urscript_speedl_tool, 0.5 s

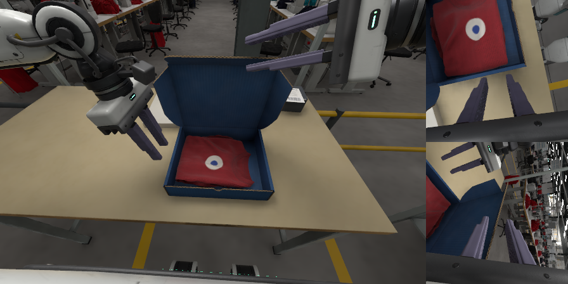R 76 101 305, -77 39 51, -12 -87 48, 34. L -142 308 248, 21 98 -2, -14 1 -99, 36. Base. Head 3 49. Camera 1258, 0 75 66, 100 0 0

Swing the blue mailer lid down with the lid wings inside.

speedl(in_tool([-0.044, 0.002, -0.087, 0.46, -0.07, 0.01]), a=5) # right
rq_move(180) # right
speedl(in_tool([-0.030, -0.029, -0.098, -0.05, 0.01, 0.33]), a=5) # left
rq_move(175) # left
set_base([0.000, 0.000, 0.000])
set_head([0.00, 0.00])
